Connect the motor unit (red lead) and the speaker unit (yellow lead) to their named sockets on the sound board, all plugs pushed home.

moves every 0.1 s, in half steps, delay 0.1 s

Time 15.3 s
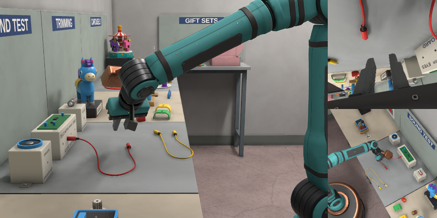C513 R469585536473572564408500462024

R533544504500534500500
R523530502501524498500
hold
R506504501
hold
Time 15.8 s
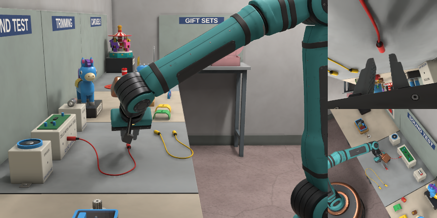C513 R474593537486572568402500480024

hold
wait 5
R499510506499498502500
R497522512
R497532516
R498532514
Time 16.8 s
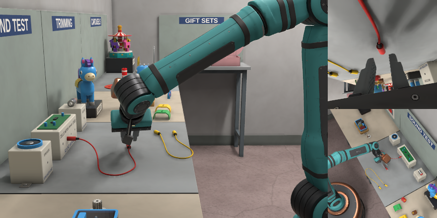C513 R474594538486572568402500480024

R500526511
R501518507
hold
hold
hold
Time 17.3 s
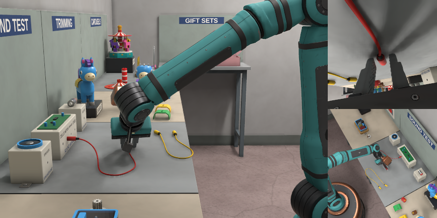C513 R474600540486572568402500480024

R502498501500500500476
hold
hold
hold
R502494501
R501472503
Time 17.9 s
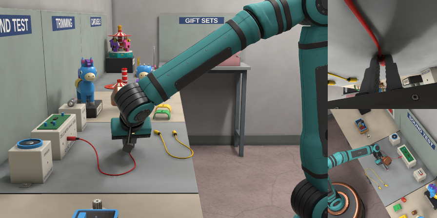C513 R474600540486572568402500480011

R498448505500496500500
R489432519500486500500
R479434537500474500500
R469452554500462500500
R463472564501456503500
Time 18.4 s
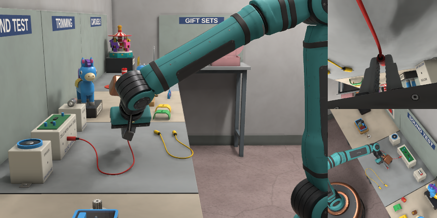C513 R472591542482572567404500474011

R459488569501452503500
R459496569501450503500
R459496569499448502500
R460496570499448502500
R460498570499450502500
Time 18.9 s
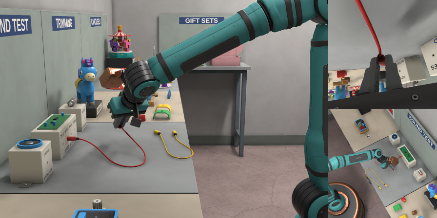C513 R463588556461572557418500443011

R459500569501450503500
R459500569502450501500
R459498569500450500500
R463496564499454502500
R468496558499458502500
